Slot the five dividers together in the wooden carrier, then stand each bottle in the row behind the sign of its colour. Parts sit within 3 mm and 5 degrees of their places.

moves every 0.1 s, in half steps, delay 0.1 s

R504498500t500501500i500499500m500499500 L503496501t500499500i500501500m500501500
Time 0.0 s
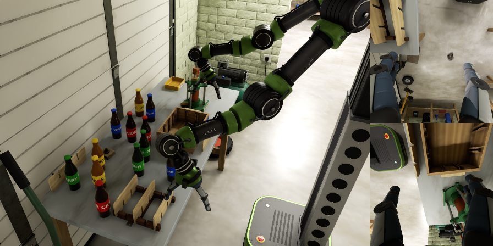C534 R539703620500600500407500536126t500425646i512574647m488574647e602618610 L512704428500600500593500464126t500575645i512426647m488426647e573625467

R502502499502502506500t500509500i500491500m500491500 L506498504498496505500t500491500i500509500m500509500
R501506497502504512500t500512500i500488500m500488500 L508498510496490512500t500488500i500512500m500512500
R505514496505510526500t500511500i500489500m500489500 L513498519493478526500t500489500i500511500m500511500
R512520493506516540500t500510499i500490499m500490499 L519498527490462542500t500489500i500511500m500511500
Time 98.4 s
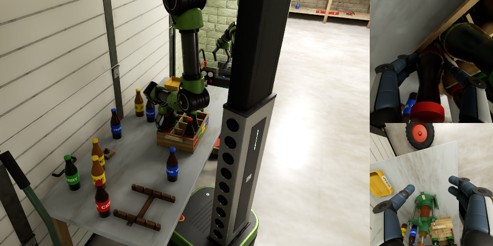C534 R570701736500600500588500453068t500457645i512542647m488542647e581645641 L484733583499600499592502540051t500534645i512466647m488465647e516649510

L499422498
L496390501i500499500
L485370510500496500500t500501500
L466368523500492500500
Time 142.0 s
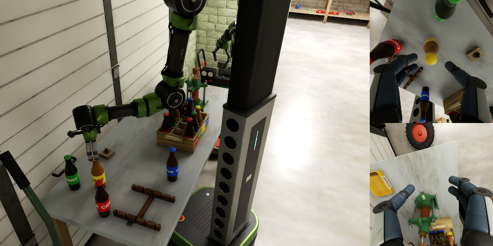C534 R570701736500600500588500453068t500457645i512542647m488542647e581645641 L413710496500600500477500597054t500537646i512465646m488465646e493650519

L502500499
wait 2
L500548500t500501500i500498500m500498500
L500594500501502502500
L500636500
L502642499
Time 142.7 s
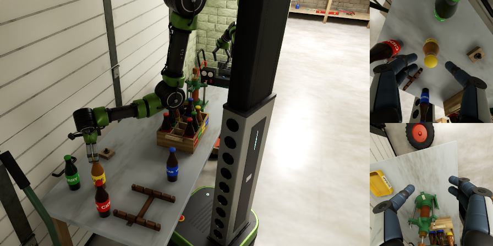C534 R570701736500600500588500453068t500457645i512542647m488542647e581645641 L413718497500600500478500597056t500537646i512464646m488464646e492650518

L502610499
L504568499
L502530499
hold
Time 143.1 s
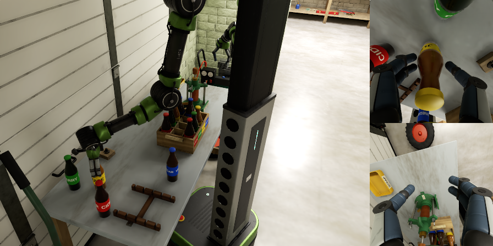C534 R570701736500600500588500453068t500457645i512542647m488542647e581645641 L412735497500600500478500598057t500537646i512463646m488464646e488649517

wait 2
L501500497
hold
Lt500496500i500504500m500504500
L501502497t500495500i500505500m500505500
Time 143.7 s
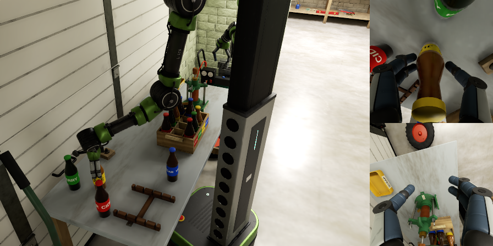C534 R570701736500600500588500453068t500457645i512542647m488542647e581645641 L413735497500600500478500598057t500537646i512463646m488464646e488649517

L502502499t500495500
Lt500495500i500505500m500501500
Lt500494499m500504500
Lt500484496i500512498m500512498
Lt500475491i500520495m500520495
Lt500473490i500522494m500522494
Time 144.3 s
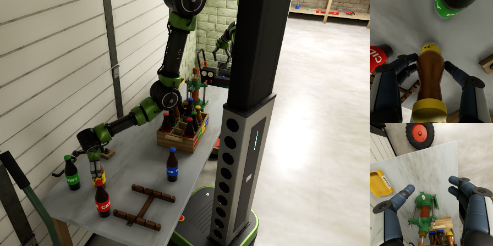C534 R570701736500600500588500453068t500457645i512542647m488542647e581645641 L413736497500600500478500598048t500532645i512467647m488467647e488649517

L501498497t500473490i500523494m500523494
L501480497t500474491
L501456497502502499500
L499420498500506500500
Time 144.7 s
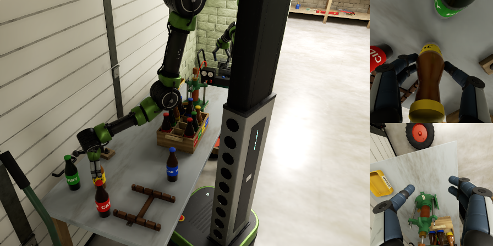C534 R570701736500600500588500453068t500457645i512542647m488542647e581645641 L413735497500600500478500598046t500531645i512467646m488467646e489649517

L502388499501510502500
L503358501499514503500
L505338502498516505500
L509334507497514510500
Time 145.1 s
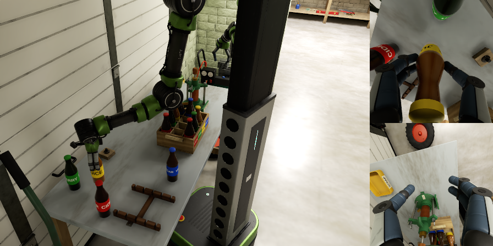C534 R570701735500600500588500453068t500457645i512542647m488542647e581645641 L412718497499600500483500599046t500531645i512467646m488467646e492650519

L516342515495512515500
L532374539496512517500
L550410567497516516500
L569444600499522513500
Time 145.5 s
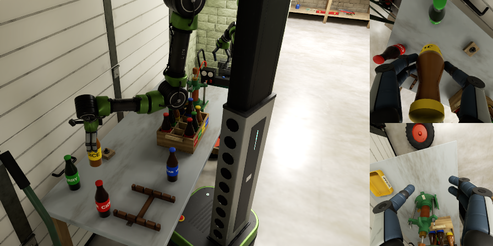C534 R570701735500600500588500453068t500457645i512542647m488542647e581645641 L415696500491600498490501599046t500531645i512467646m488467646e500651523

L580466624500530511500
L586474639500538506500
L586476645501544504500
L584474646503546501500
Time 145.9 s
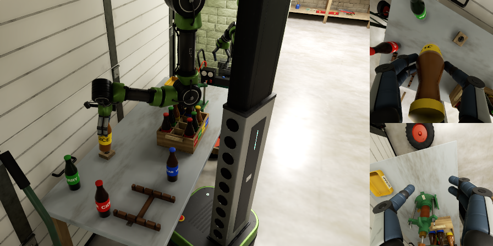C534 R570701736500600500588500453068t500457645i512542647m488542647e581645641 L427690519485599499506502600046t500531645i512467646m488467646e516650529

L584472646504548499500
L583470644504548499500
L583468644503548497500
L583466644502548495500
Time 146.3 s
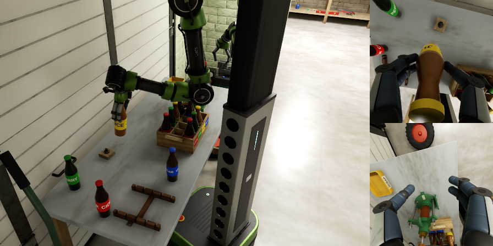C534 R570701736500600500588500453068t500457645i512542647m488542647e581645641 L440686542486599503531502595046t500531645i512467646m488467646e527649526

L584464646502546495500
L586464645502542493500
L587462643502540493500
L589460642499536492500
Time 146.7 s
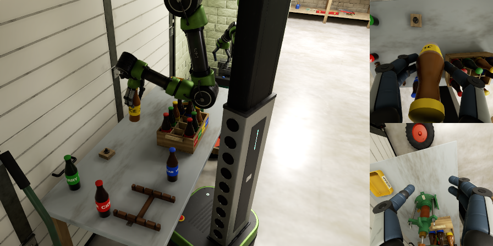C534 R570701736500600500588500453068t500457645i512542647m488542647e581645641 L453681564489599506552501585046t500531645i512467646m488467646e527648517

L591458641498532490500
L595458640497528491500
L600456636495526491500
L606454629495522491500
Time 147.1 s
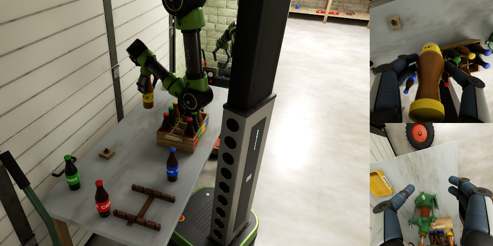C534 R570701736500600500588500453068t500457645i512542647m488542647e581645641 L467675586495600505566500575046t500531645i512467646m488467646e515650515

L616452621493518492500
L628450604495514493500
L640452584496512495500
L649468551499510496500
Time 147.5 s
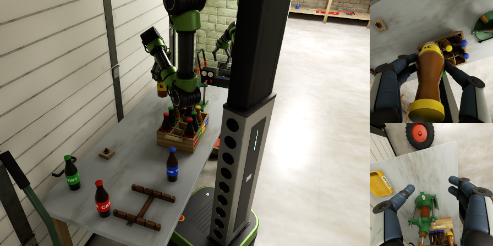C534 R570701736500600500588500453068t500457645i512542647m488542647e581645641 L485668604498600501574501568046t500531645i512467646m488467646e507651523

L649494521499510498500
L633540502499510498500
L609584494501510497500
L575624500501510497500
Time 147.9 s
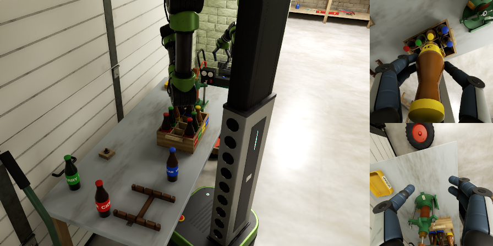C534 R570701736500600500588500453068t500457645i512542647m488542647e581645641 L507669608498600500577501563046t500531645i512467646m488468646e506651519

L544650505501510497500
L515662507502512499500t500475492
L497660503502512499500
L485638495502512499500
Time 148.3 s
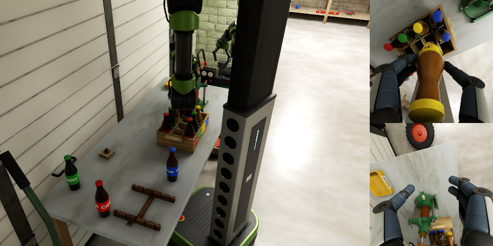C534 R570701736500600500588500453068t500457645i512542647m488542647e581645641 L514691609499600500581501558046t500531645i512467646m488468646e506650514

L481610488500510500500
L485568488
L490534491
hold
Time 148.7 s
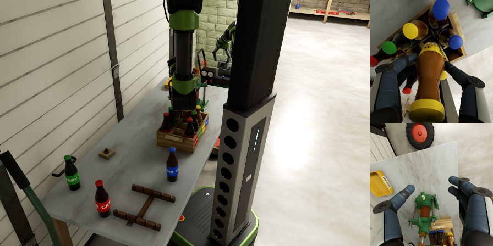C534 R570701736500600500588500453068t500457645i512542647m488542647e581645641 L512708608499600500584501554046t500531645i512467646m488468646e507650513

hold
hold
hold
L502508499
L502524499501498502500
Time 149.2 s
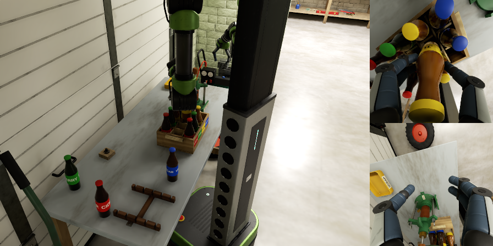C534 R570701736500600500588500453068t500457645i512542647m488542647e581645641 L511709608499600500584501554046t500531645i512467646m488468646e507650513

L502554499
L499580498
L499602498
L499608498
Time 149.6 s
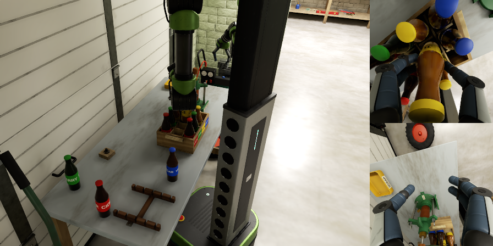C534 R570701736500600500588500453068t500457645i512542647m488542647e581645641 L511718608499600500584501555046t500531645i512467646m488468646e507650514

L499592498
L501568497
L501538497
hold
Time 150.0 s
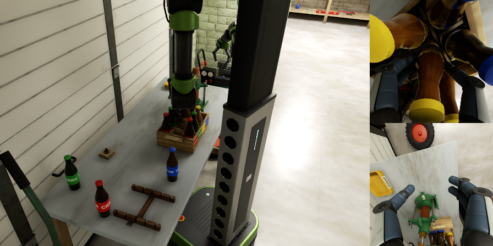C534 R570701736500600500588500453068t500457645i512542647m488542647e581645641 L511732608499600500584501555046t500531645i512467646m488468646e506651517

hold
hold
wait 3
L499498496
hold
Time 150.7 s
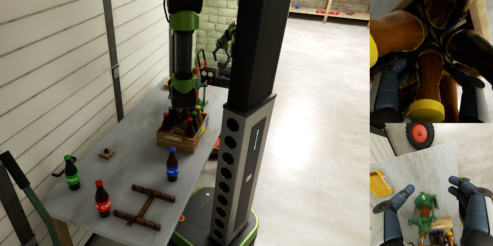C534 R570701736500600500588500453068t500457645i512542647m488542647e581645641 L511734608499600500584501555046t500531645i512467646m488468646e506651517

hold
L500498496
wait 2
L500500496500502500500t500487497i500512497m500512497
Lt500501500i500501500m500501500
Lt500501500i500499500m500499500
L499500498500502500500t500502500i500497500m500497500
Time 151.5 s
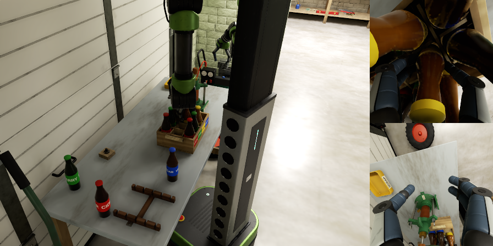C534 R570701736500600500588500453068t500457645i512542647m488542647e581645641 L511734608499600500584501554050t500533645i512466646m488467646e506651517

L499492498i500498500m500498500
L499480498
L499468498
L501458497i500501500
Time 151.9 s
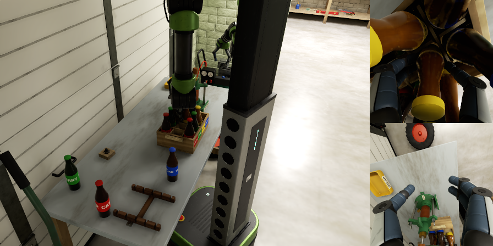C534 R570701736500600500588500453068t500457645i512542647m488542647e581645641 L511732608499600500584501553052t500534645i512464646m488465646e506651516

L501444497
L501430497t500501500
L497414497500498500500
L494406496500496500500t500502500
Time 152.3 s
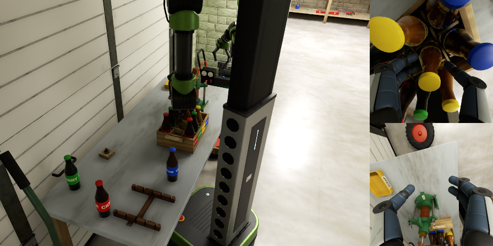C534 R570701736500600500588500453068t500457645i512542647m488542647e581645641 L511722608499600500584501554052t500535645i512465646m488465646e507650514

L486406492500492500500
L479414491500490500500
L467428485500490500500
L454444479500490500500t500500501
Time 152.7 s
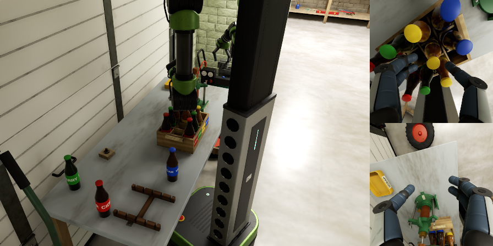C534 R570701736500600500588500453068t500457645i512542647m488542647e581645641 L509708607499600500582501557054t500536645i512465646m488465646e507650512

L439462469500488500500
L425474460500484500500
L412484447500482500500
L400490437500478500500
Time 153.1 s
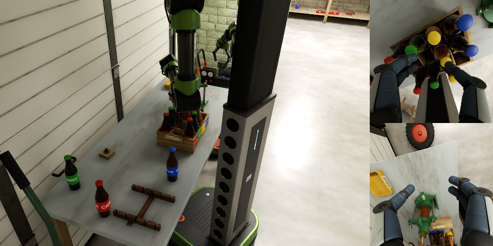C534 R570701736500600500588500453068t500457645i512542647m488542647e581645641 L498703602499600500577500563054t500536646i512465646m488465646e511649508

L390494423500474500500
L380498412498470501500
L374500402498466501500
L369500395499464503500
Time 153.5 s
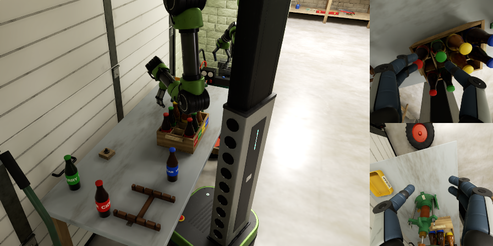C534 R570701736500600500588500453068t500457645i512542647m488542647e581645641 L480702591500600500567500574054t500536646i512465646m488465646e519648507

L367500389499462503500
L366500386499460503500
L367500383498460501500
L367500383498458501500
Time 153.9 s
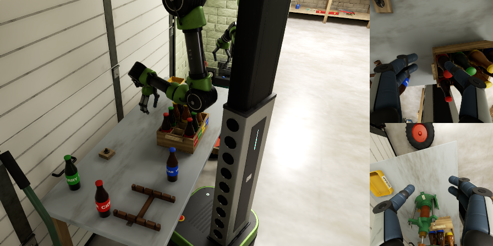C534 R570701736500600500588500453068t500457645i512542647m488542647e581645641 L459702574500600500550500586054t500536646i512465646m488465646e525648514

L369500382498458501500
L368500381498458501500
L368500381498458501500
L369500378498458501500
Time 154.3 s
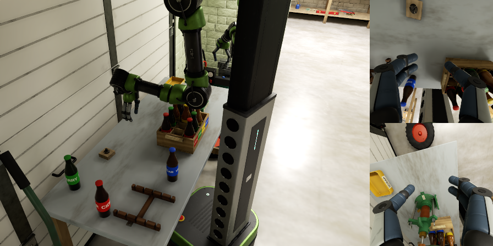C534 R570701736500600500588500453068t500457645i512542647m488542647e581645641 L439703557500600500530500595054t500536646i512465646m488465646e518650523

L369500378499458503500
L371500377498458501500
L371500377498460501500
L373498377498460501500
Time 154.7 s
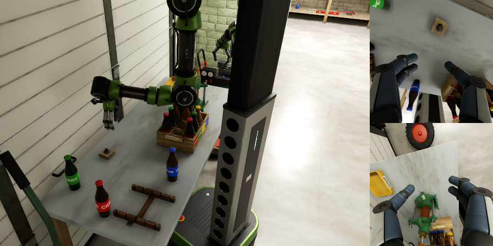C534 R570701736500600500588500453068t500457645i512542647m488542647e581645641 L419703539500600500508499600054t500536646i512465646m488465646e504651525

L375498376498462501500
L382498378498464501500
L392498382498468501500
L403498389499472503500
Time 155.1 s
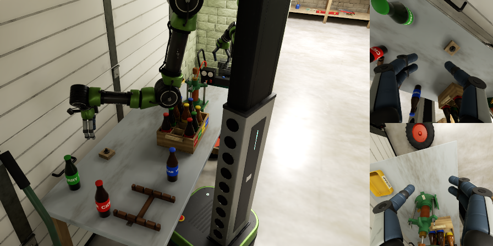C534 R570701736500600500588500453068t500457645i512542647m488542647e581645641 L400703520501600500488500599054t500536646i512465646m488465646e486649521

L417500398499476503500
L429500407501480502500
L443504417500484500500
L456506427500486500500
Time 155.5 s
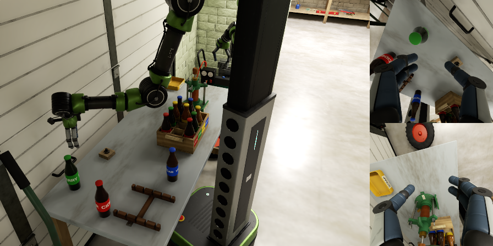C534 R570701736500600500588500453068t500457645i512542647m488542647e581645641 L388703505500600501477499597054t500536646i512465646m488465646e474645515

L469514441498488501500
L479522455
L487532471498492501500
L494538483
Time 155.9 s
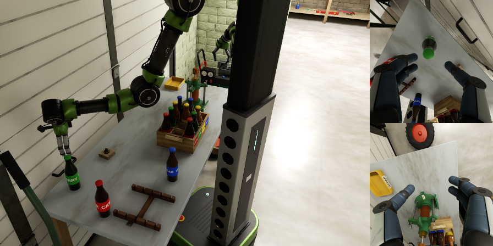C534 R570701735500600500588500453068t500457645i512542647m488542647e581645641 L383706497500600500472500596054t500536646i512465646m488465646e468642511

L499530492
L501516497501498502500
L502506499
hold
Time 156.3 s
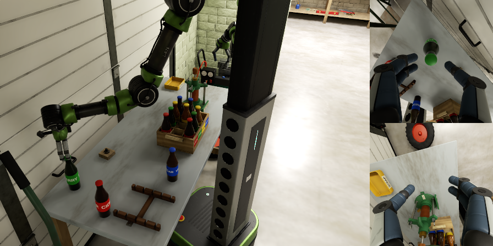C534 R570701736500600500588500453068t500457645i512542647m488542647e581645641 L383710496500600500470500595054t500536646i512465646m488465646e468642511

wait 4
L503498501
hold
hold
hold
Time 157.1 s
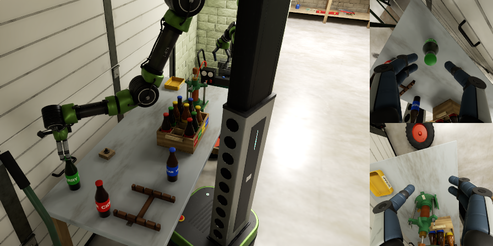C534 R570701736500600500588500453068t500457645i512542647m488542647e581645641 L383710497500600500470500595054t500536646i512465646m488465646e468642511

hold
L504544499t500502500i500498500m500498500
L503592497
L503634497
L503642497
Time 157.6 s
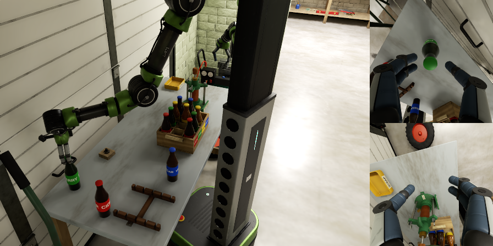C534 R570701736500600500588500453068t500457645i512542647m488542647e581645641 L383721497500600501470500595057t500537646i512464646m488464646e465641510

L503610497498498501500
L504568499
hold
L504510500
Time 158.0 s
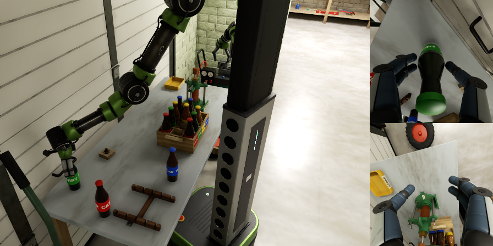C534 R570701735500600500588500453068t500457645i512542647m488542647e581645641 L383735496500600500469500595057t500537646i512464646m488463646e459637507

hold
hold
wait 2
L502500499t500495500i500505500m500505500
L502502499
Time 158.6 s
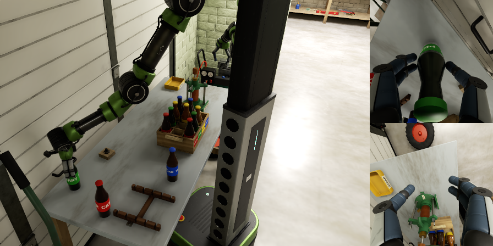C534 R570701735500600500588500453068t500457645i512542647m488542647e581645641 L383735496500600500469500595056t500537646i512464646m488464646e459637507

Lt500495500i500505500
Lt500500499i500505500m500505500
Lt500495499i500503500m500503500
Lt500484496i500511498m500511498
Lt500474492i500518495m500518495
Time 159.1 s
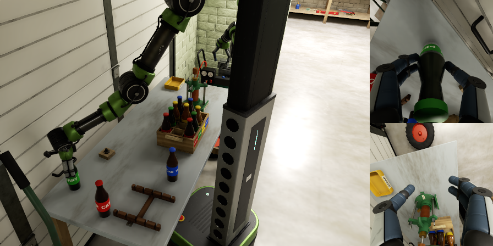C534 R570701736500600500588500453068t500457645i512542647m488542647e581645641 L383736496500600500469500595047t500533645i512468647m488468646e458636507

L502496499t500472490i500521494m500520494
L502486499t500472491i500522494m500521494
L502474499500502500500t500473491
L502456499m500522494
L502440499500504500500
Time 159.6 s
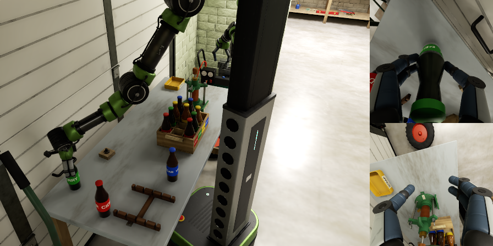C534 R570701735500600500588500453068t500457645i512542647m488542647e581645641 L383734496500600500469500595046t500531644i512468646m488468646e460638508

L503414501500508500500
L502384499500512500500
L503356501500518500500
L503338503500522500500
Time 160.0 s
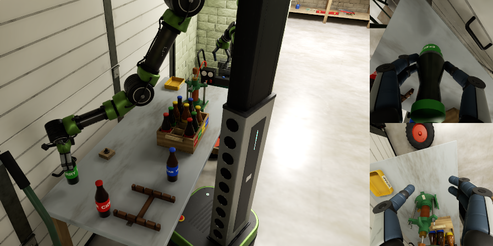C534 R570701735500600500588500453068t500457645i512542647m488542647e581645641 L383721496500600500473500596046t500531644i512469646m488468646e466641510

L508332510500524500500
L513336517501524502500
L519358529500520504500
L529384543500516506500
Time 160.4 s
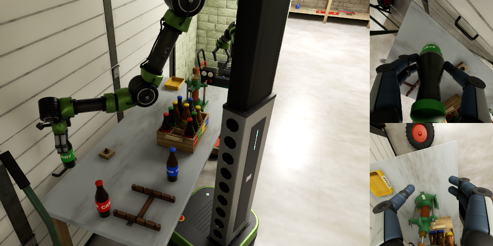C534 R570701735500600500588500453068t500457645i512542647m488542647e581645641 L384696498499600500485500599046t500531644i512469646m488468646e468642512

L545420562499514509500
L562448581500514513500
L586474598500518513500
L604488608501522515500
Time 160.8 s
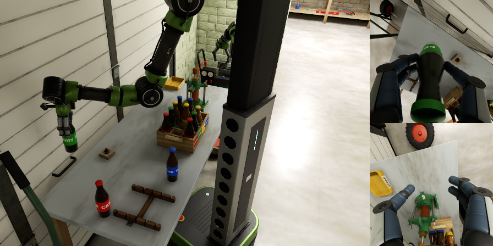C534 R570701735500600500588500453068t500457645i512542647m488542647e581645641 L390684508494600499493500600046t500531644i512469646m488468646e478647517

L620496615502526510500
L627498617501530508500
L631498616502534506500
L632498613501536504500
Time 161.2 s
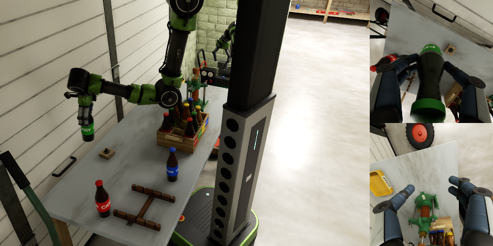C534 R570701736500600500588500453068t500457645i512542647m488542647e581645641 L408684525488599501507500600046t500531644i512469646m488468646e498651524

L635496612501536502500
L635496610502538499500
L637496609501538497500
L636496607500538496500
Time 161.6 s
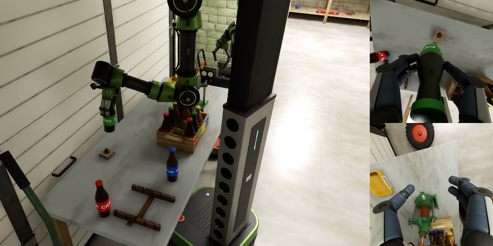C534 R570701736500600500588500453068t500457645i512542647m488542647e581645641 L428684543487599503526501597046t500531644i512469646m488468646e517650525

L638496607500538494500
L637496605497538493500
L639496604497538491500t500474492
L638496602496538489500
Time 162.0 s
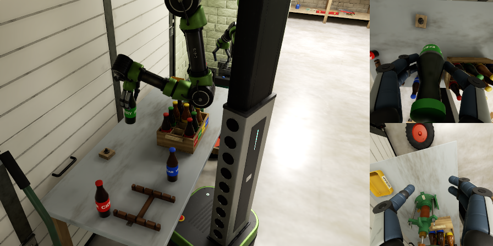C534 R570701736500600500588500453068t500457645i512542647m488542647e581645641 L450683560490599504545501589046t500531644i512469646m488468646e529648518

L640496601496538489500
L641496599496536489500
L644498596494536489500
L647498590494534489500
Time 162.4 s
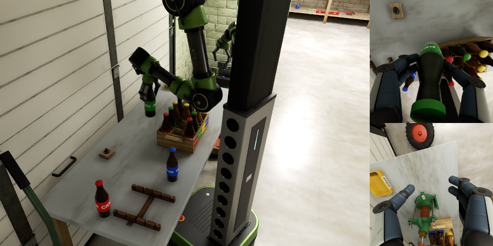C534 R570701736500600500588500453068t500457645i512542647m488542647e581645641 L471683576496600502562501578046t500531645i512469646m488468646e527646506

L643500581495530493500
L638504568498526494500
L622516546500520496500
L603528526501516497500
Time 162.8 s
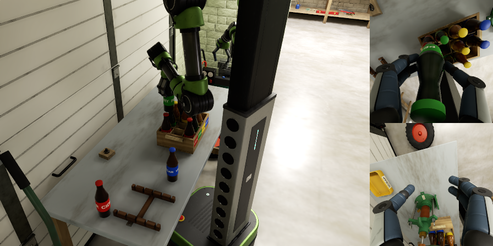C534 R570701736500600500588500453068t500457645i512542647m488542647e581645641 L493684588499600499574502567046t500531645i512469646m488468646e516647500

L573552511501514497500
L547574506502512499500
L524594508501512497500
L511602511502512499500
